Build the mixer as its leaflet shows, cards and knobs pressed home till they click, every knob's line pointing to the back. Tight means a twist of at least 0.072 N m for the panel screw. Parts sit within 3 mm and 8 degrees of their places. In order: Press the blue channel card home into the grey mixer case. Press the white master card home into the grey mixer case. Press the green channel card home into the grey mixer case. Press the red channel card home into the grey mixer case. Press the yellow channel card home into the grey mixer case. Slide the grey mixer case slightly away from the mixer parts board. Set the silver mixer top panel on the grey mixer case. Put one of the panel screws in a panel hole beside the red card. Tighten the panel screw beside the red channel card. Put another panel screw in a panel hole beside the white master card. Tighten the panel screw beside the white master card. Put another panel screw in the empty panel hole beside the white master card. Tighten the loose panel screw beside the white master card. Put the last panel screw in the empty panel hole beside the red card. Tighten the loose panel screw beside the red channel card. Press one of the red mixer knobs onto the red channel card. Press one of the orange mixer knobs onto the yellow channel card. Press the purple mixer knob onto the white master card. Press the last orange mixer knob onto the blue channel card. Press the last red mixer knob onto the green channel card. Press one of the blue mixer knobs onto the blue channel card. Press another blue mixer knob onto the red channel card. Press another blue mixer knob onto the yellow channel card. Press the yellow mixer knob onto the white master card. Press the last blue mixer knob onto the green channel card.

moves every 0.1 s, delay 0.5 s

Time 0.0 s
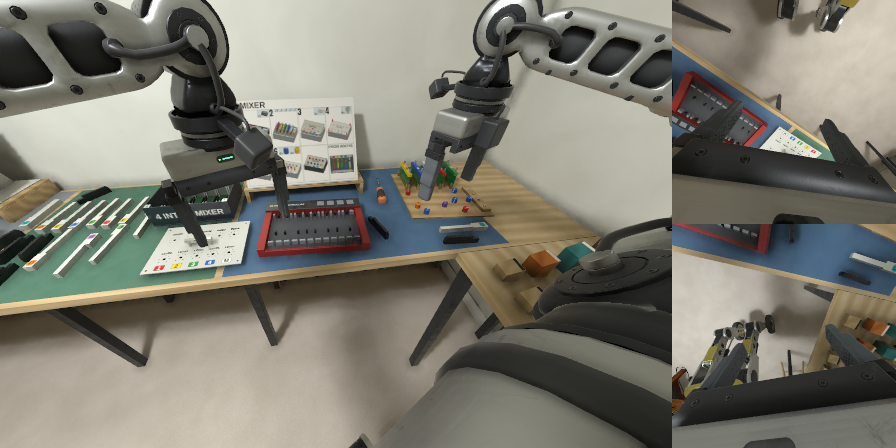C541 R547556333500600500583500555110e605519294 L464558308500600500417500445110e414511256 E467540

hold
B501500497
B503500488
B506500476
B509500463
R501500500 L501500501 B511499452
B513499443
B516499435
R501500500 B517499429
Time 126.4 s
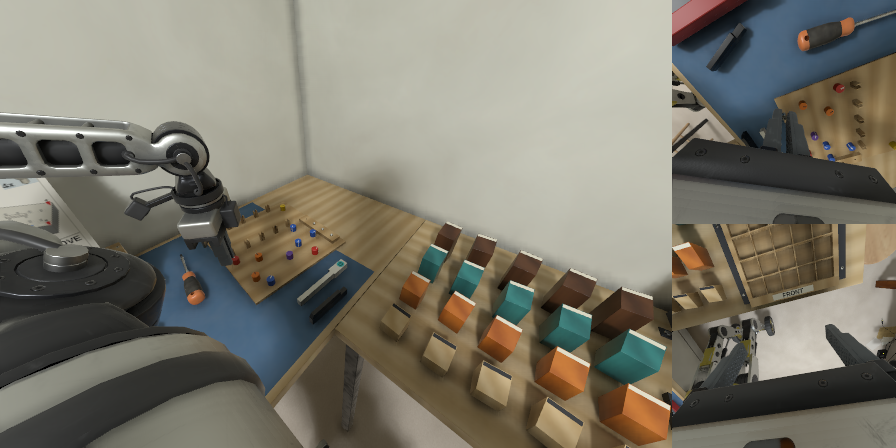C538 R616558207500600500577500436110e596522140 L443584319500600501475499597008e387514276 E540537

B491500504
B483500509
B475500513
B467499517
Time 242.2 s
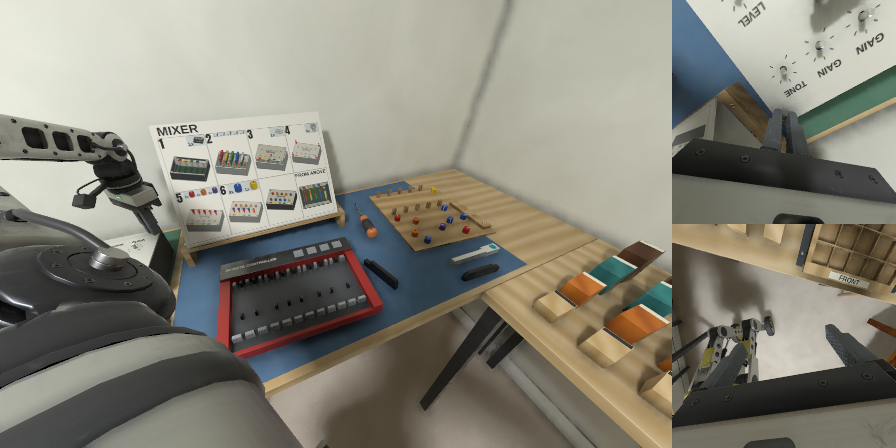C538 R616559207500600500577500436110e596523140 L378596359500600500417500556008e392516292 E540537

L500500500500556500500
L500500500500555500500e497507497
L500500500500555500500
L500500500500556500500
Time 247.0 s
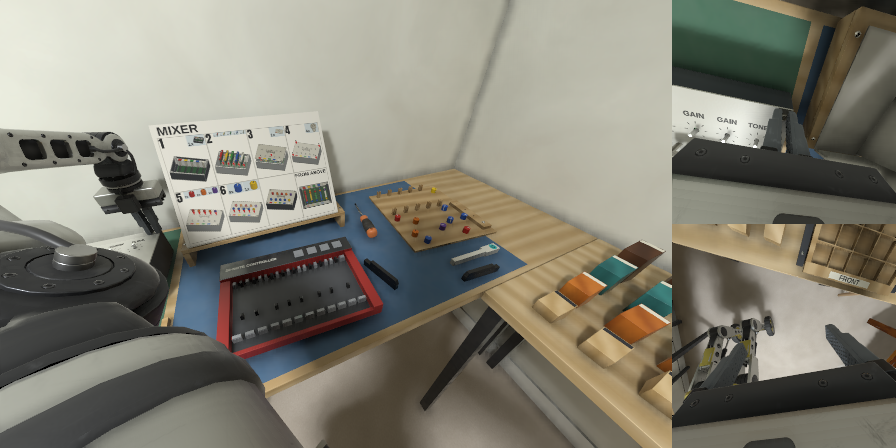C538 R616559207500600500577500436110e596523140 L378596359500600500596500528008e389521290 E540537

hold
hold
hold
hold
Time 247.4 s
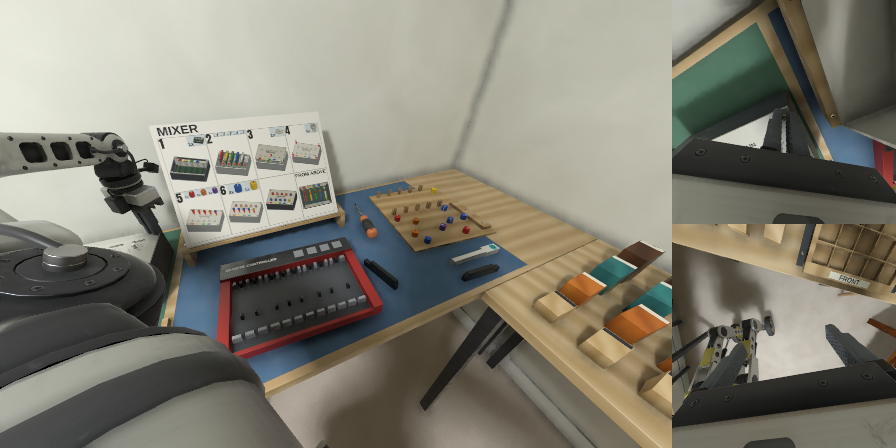C538 R616559207500600500577500436110e596523140 L378596359500600500595500469008e389523290 E540537

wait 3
L499498500500477500510
L499498500500454500509e501497500
L500499500500445500500
L501500500500445500500
L500500500500444500500e501497501
L500500500500444500500
L500501499500444500500
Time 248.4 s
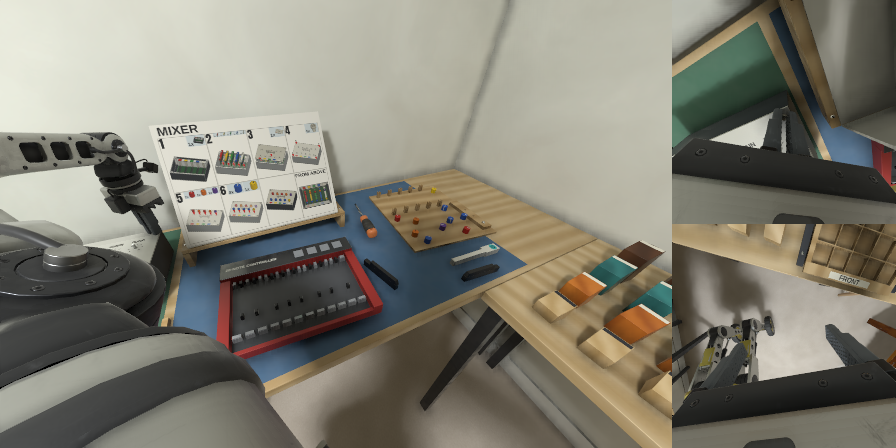C538 R616559207500600500577500436110e596523140 L378596359500600500600500491018e389522290 E540537

L500500500500445500500
L500500500500445500500e501498501
L500500500500444500500
L500500500500444500500
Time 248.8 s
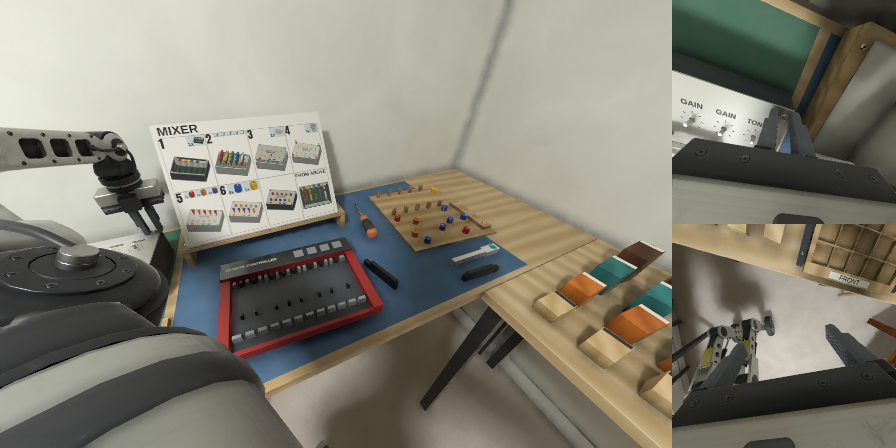C538 R616559207500600500577500436110e596523140 L378596359500600500581500558017e390521290 E540537

L500499500500444500500
L500500500500444500500
L500500500500444500500e502496502
L500500500500445500500
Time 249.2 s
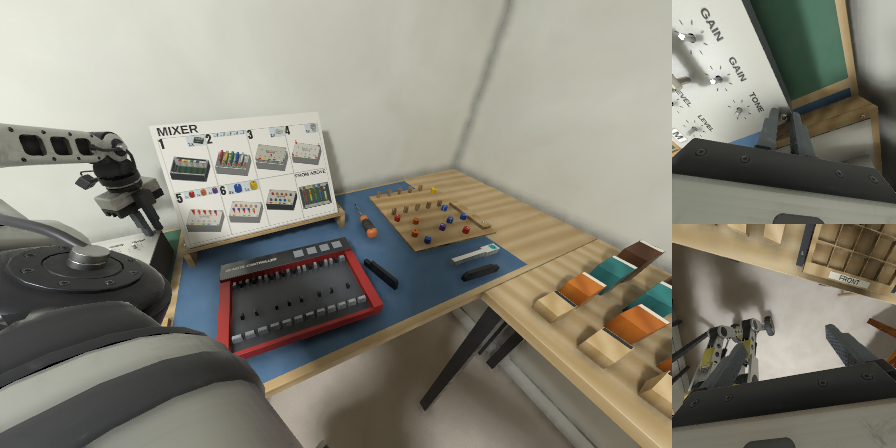C538 R616559207500600500577500436110e596523140 L378596359500600500514500599017e390519291 E540537

L500500500500452500483
L500500500500490500500
L500500500500531500500
L500500500500551500500
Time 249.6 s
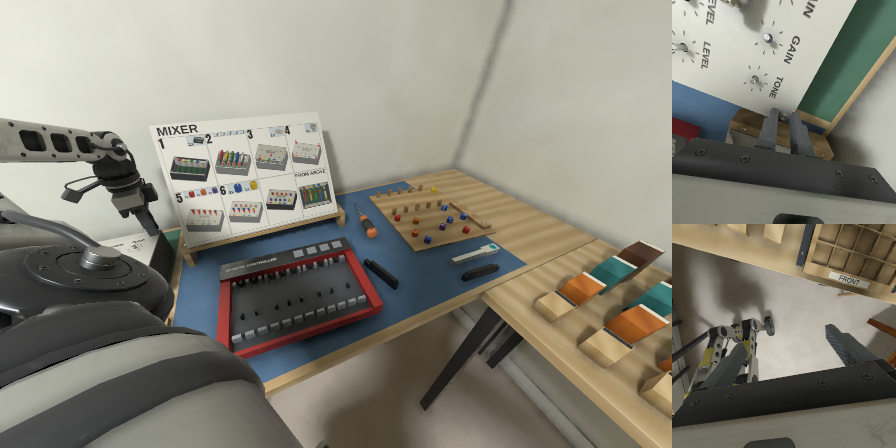C538 R616559207500600500577500436110e596523140 L378596359500600500429500570017e392516292 E540537

L500500500500555500500e496508496
L500500500500556500500
L500500500500556500500
L500500500500556500500
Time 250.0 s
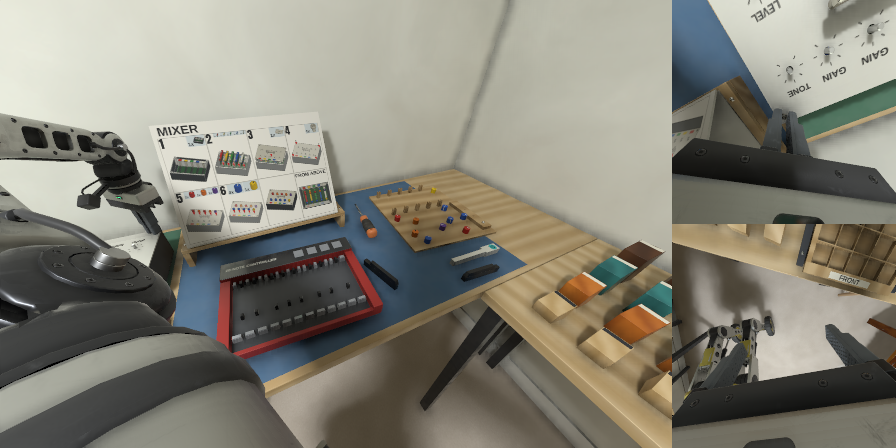C538 R616559207500600500577500436110e596523140 L378596359500600500408500540008e392515293 E540537

L500500500500556500500
L500500500500556500500e497506496
L500500500500556500500
L500500500500556500500
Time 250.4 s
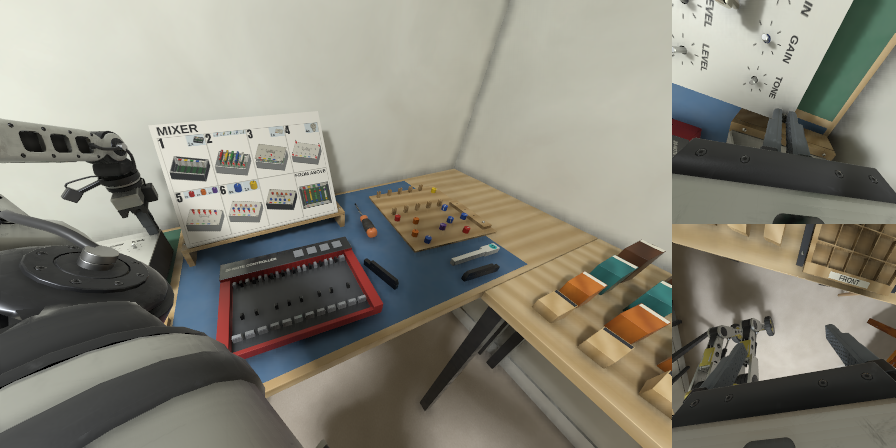C538 R616558207500600500577500436110e596523140 L378596359500600500465500594008e391517291 E540537

L500500500500556500500
L500500500500555500500e498505497
L500500500500555500500
L500500500500556500500
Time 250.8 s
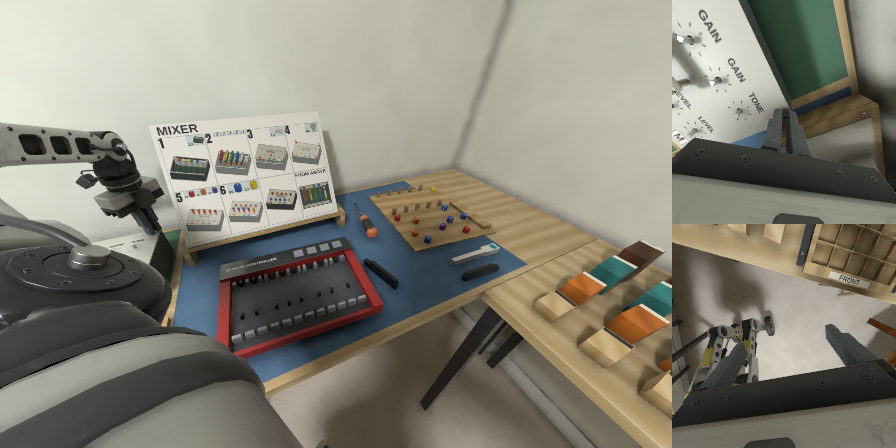C538 R616559207500600500577500436110e596523140 L378596359500600500545500589008e390520290 E540537

L500500500500552500500
L500500500500533500500
L499500500500513500500
hold
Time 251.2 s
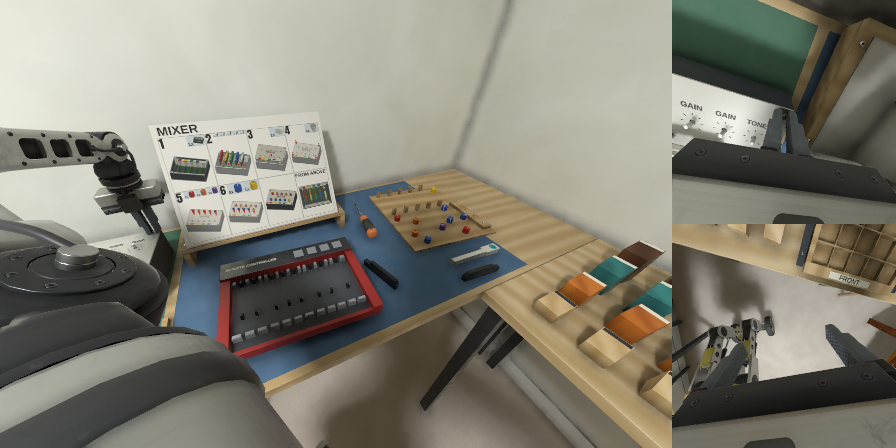C538 R616559207500600500577500436110e596523140 L378596359500600500593500538008e389521290 E540537

hold
L499500500500477500510e499503499
L499500500500454500509
L500500500500444500500
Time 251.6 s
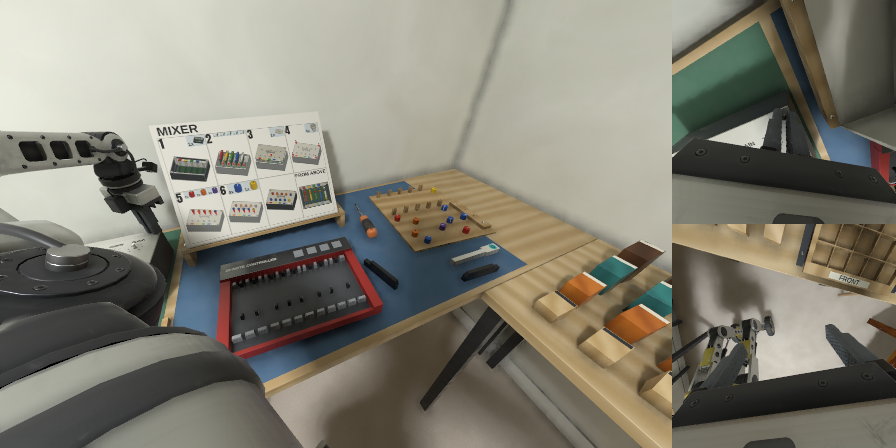C538 R616559207500600500577500436110e596523140 L378596359500600500596500471008e389522290 E540537

L500500500500444501500
L500500500500444500500
L500500500500444500500e501497501
L500500500500444500500
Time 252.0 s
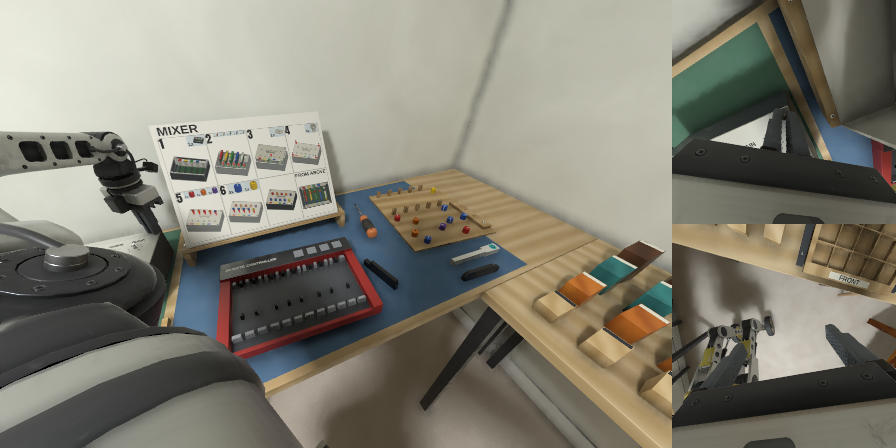C538 R616559207500600500577500436110e596523140 L378596359500600500599500490008e389523290 E540537

L500500500500444500500
L500500500500444500500
L500500500500444500500e502496502
L500500500500444500500
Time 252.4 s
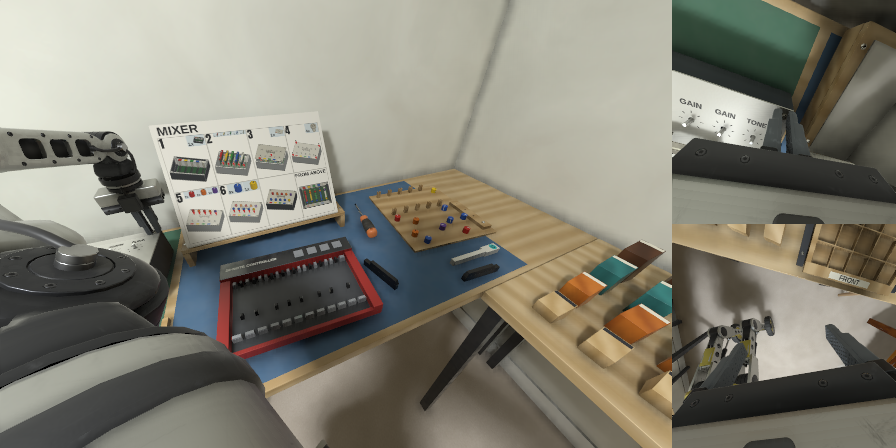C538 R616559207500600500577500436110e596523140 L378596359500600500581500558017e390520290 E540537

L500500500500444500500
L500500500500444500500
L500500500500444500500e502497502
L500500500500445500500
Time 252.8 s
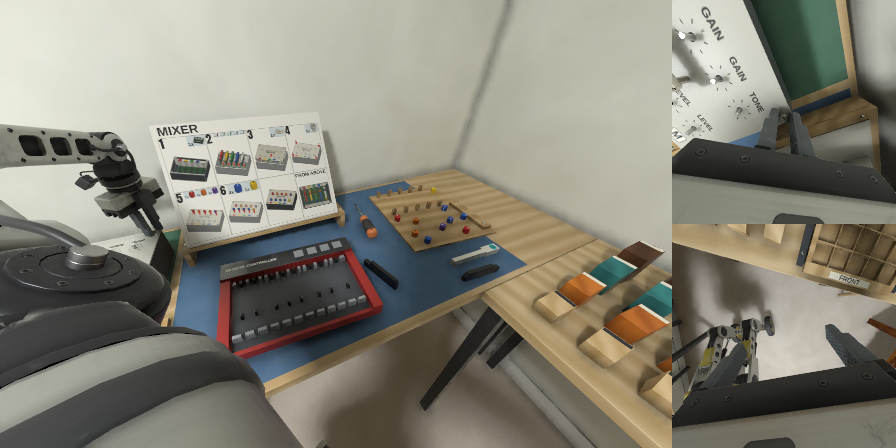C538 R616559207500600500577500436110e596523140 L378596359500600500502500600017e391518291 E540537

L500500500500452500483
L500500500500490500500
L500500500500531500500
L500500500500551500500
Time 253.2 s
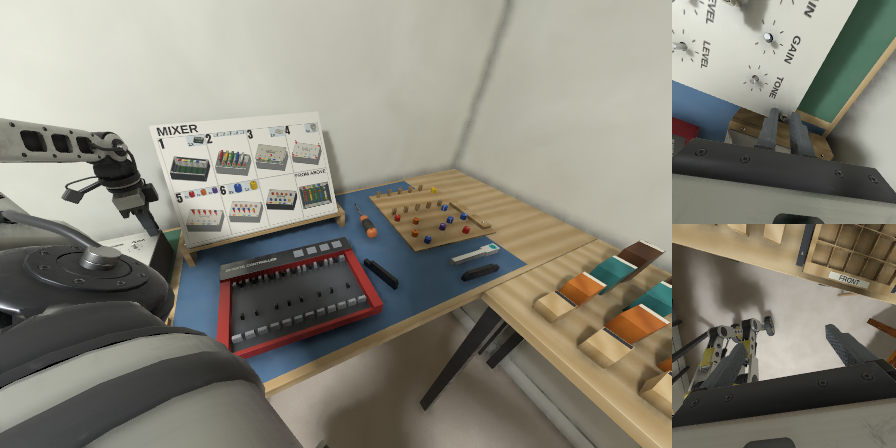C538 R616559207500600500577500436110e596523140 L378596359500600500428500570017e392516292 E540537

L500500500500555500500e495508496
L500500500500556500500
L500500500500556500500
L500500500500556500500
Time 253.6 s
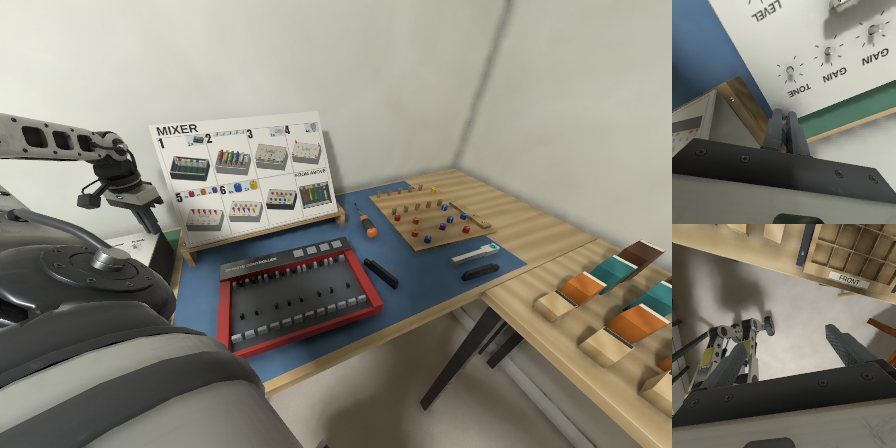C538 R616559207500600500577500436110e596523140 L378596359500600500405500532008e392515293 E540537

L500500500500556500500
L500500500500556500500e497507497
L500500500500556500500
L500500500500556500500
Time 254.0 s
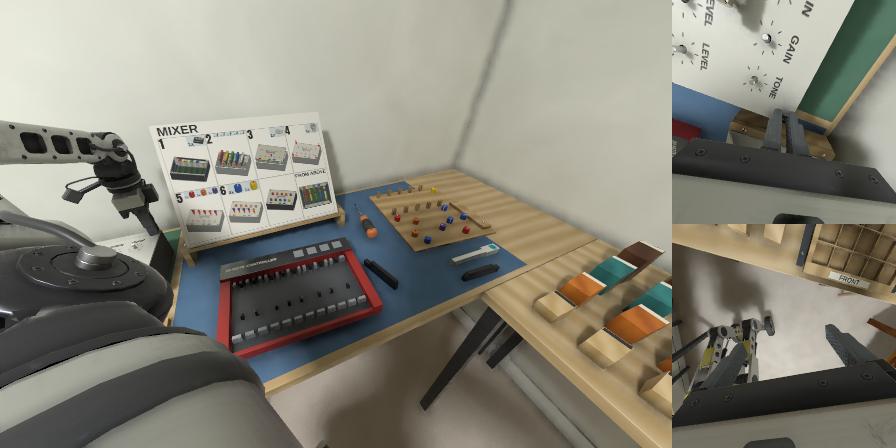C538 R616559207500600500577500436110e596523140 L378596359500600500455500589008e391518291 E540537

L500500500500556500500
L500500500500555500500
L500500500500555500500e498506498
L500500500500556500500
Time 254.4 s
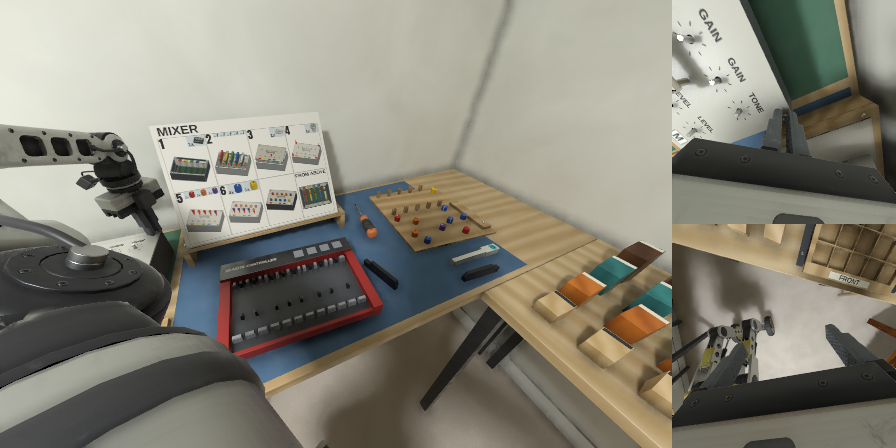C538 R616559207500600500577500436110e596523140 L378596359500600500535500594008e390520291 E540537

L500500500500552500500
L499500500500533500500
L499500500500513500500
hold
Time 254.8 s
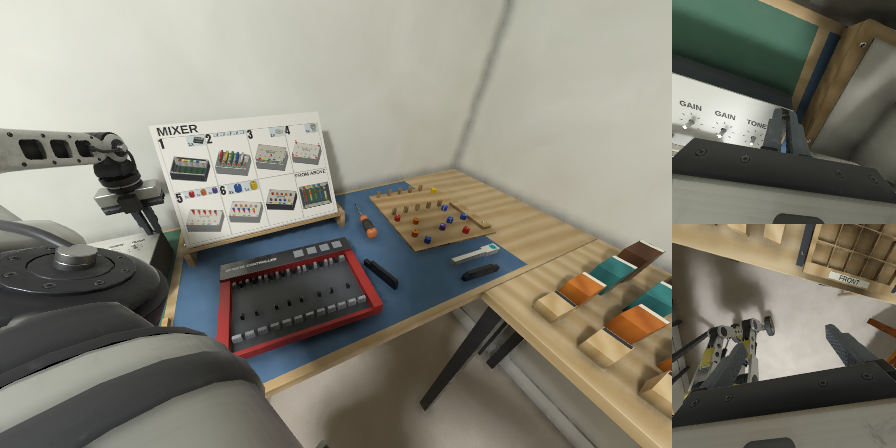C538 R616559207500600500577500436110e596523140 L378596359500600500592500539008e389521290 E540537

hold
L499500500500477500510
L499500500500454500509e500499500
L500500500500444500500
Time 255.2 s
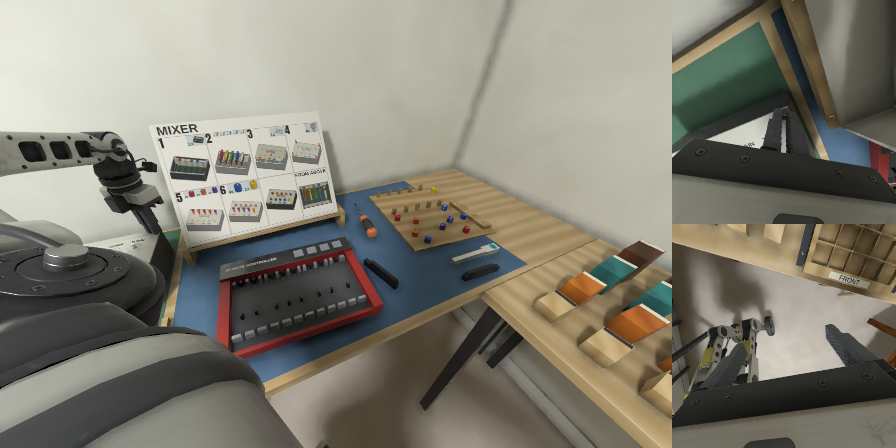C538 R616559207500600500577500436110e596523140 L378596359500600500595500470008e389523290 E540537

L501500500500444500500
L501500500500444500500
L500500500500444500500
L500500500500444500500e501498501
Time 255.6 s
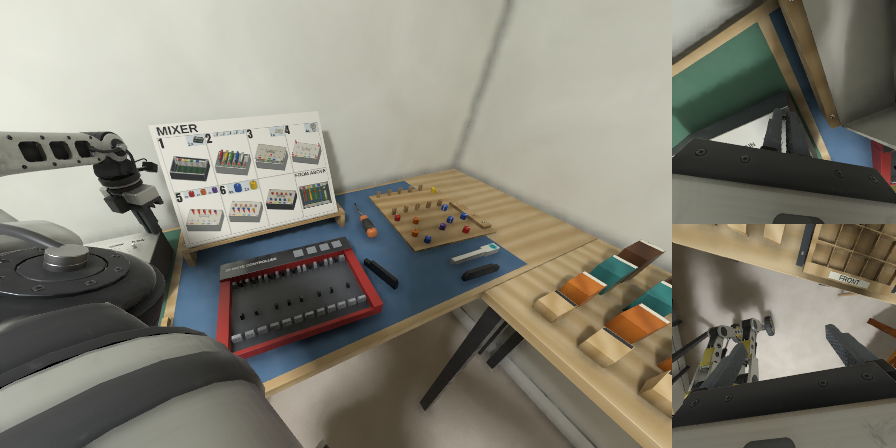C538 R616559207500600500577500436110e596523140 L378596359500600500600500491018e389522290 E540537

L500500500500444500500
L500500500500445500500
L500500500500445500500
L500500500500444500500
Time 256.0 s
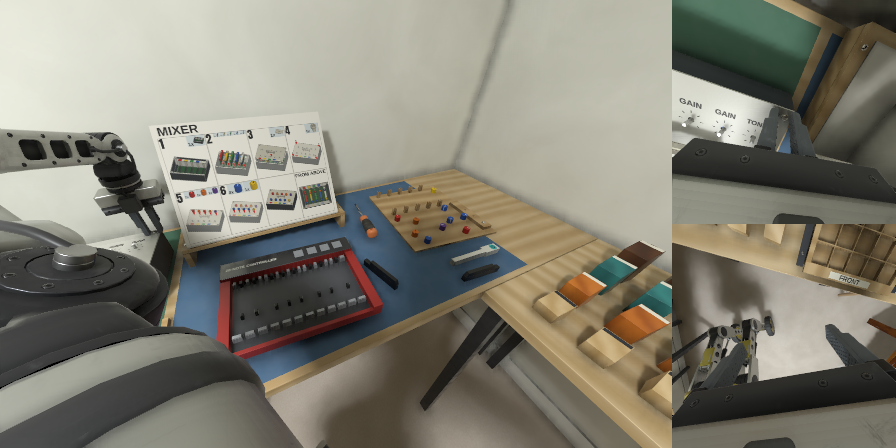C538 R616559207500600500577500436110e596523140 L378596359500600500574500567017e390520291 E540537

L500500500500444500500e501498502
L500500500500444500500
L500500500500444500500
L500500500500444500500
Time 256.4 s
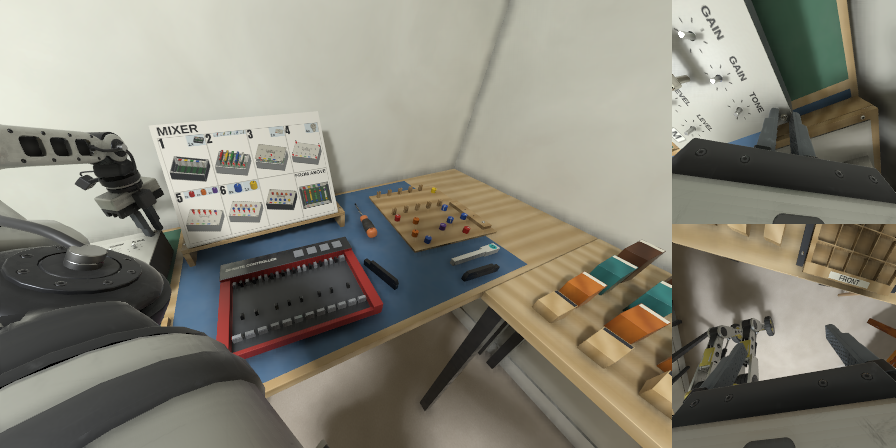C538 R616559207500600500577500436110e596523140 L378596359500600500512500599017e390519291 E540537

L500499500500452500483
L500500500500490500500
L499500500500531500500e497505497
L499500500500552500500
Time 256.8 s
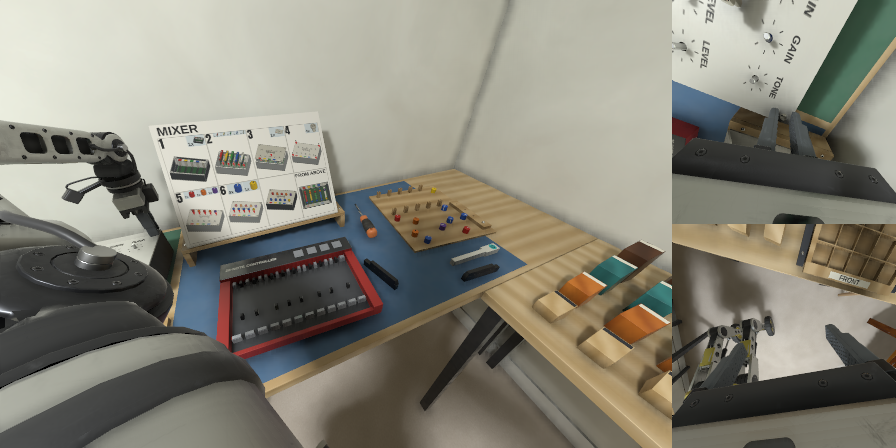C538 R616559207500600500577500436110e596523140 L378596359500600500428500570017e392516292 E540537

L499500500500555500500
L499500500500556500500
L499500500500556500500e497506496
L499500500500556500500
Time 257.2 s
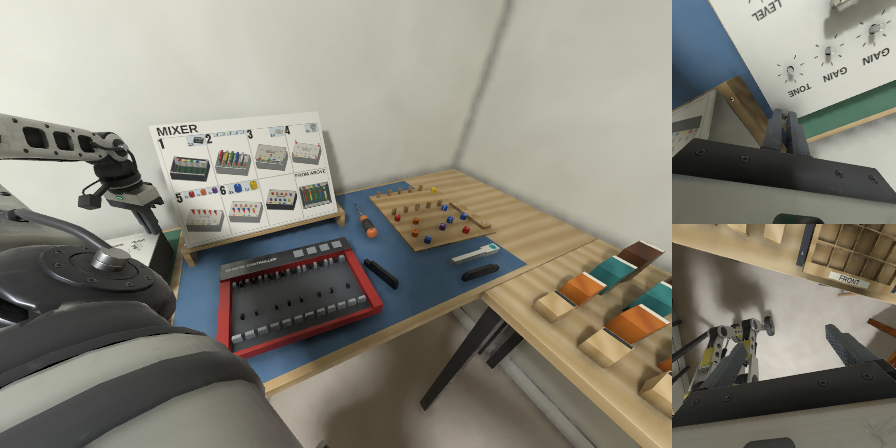C538 R616559207500600500577500436110e596523140 L378596359500600500405500531008e392515293 E540537

L499500500500556500500
L499500500500555500500
L499500500500555500500e497507496
L499500500500556500500
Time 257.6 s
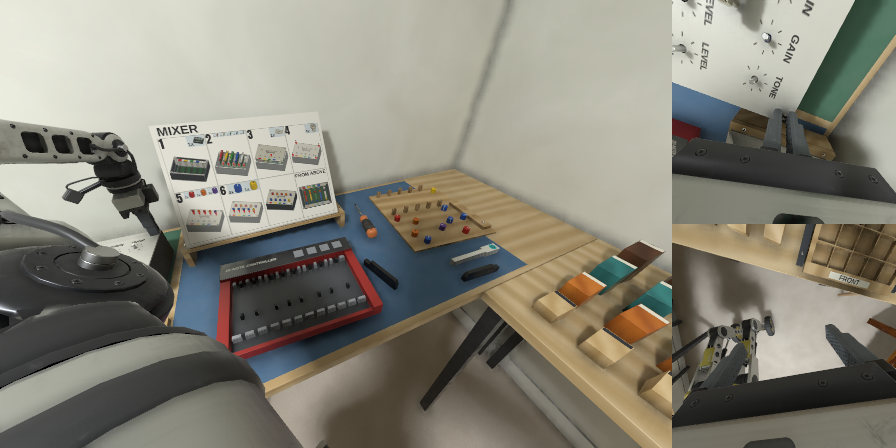C538 R616559207500600500577500436110e596523140 L378596359500600500455500589008e391517292 E540537

L499500500500556500500
L499499500500556500500
L499499500501556500500
L500499500501556500500e497506497
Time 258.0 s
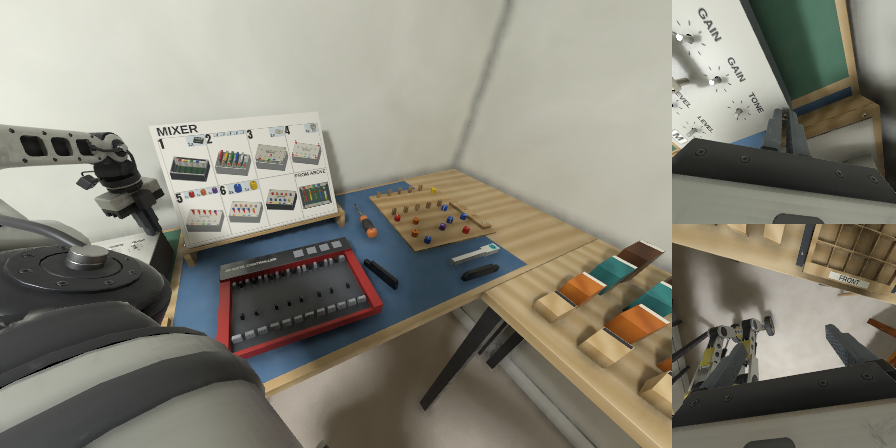C538 R616559207500600500577500436110e596523140 L378596359500600500534500594008e390519291 E540537

L499499500500552500500
L500499500500533500500
hold
hold
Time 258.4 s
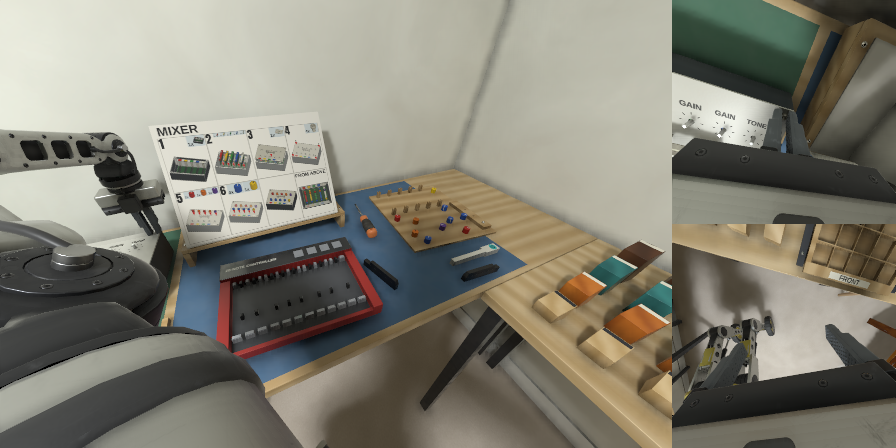C538 R616559207500600500577500436110e596523140 L378596359500600500596500529008e389522290 E540537

L500499500500500500500
hold
L499499500500496500510
L499499500500477500509
